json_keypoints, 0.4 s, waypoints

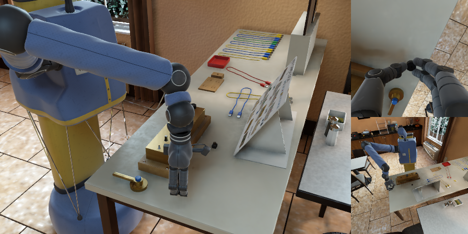R 845 -199 59, 0 0 -100, 55 -84 0, 12, tips 0 -17 176, 15 18 178, -15 17 178. Base. Camera 1393 -814 816, -58 63 -52, 74 67 -1
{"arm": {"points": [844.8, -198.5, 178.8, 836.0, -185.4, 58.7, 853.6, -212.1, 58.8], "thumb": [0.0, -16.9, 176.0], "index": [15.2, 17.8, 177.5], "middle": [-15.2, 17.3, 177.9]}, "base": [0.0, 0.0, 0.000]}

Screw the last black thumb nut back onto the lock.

{"arm": {"points": [816.2, -186.8, 252.4, 808.6, -180.7, 132.3, 823.1, -195.1, 132.4], "thumb": [0.0, -2.9, 170.1], "index": [15.2, 8.1, 174.0], "middle": [-15.2, 6.3, 173.9]}}
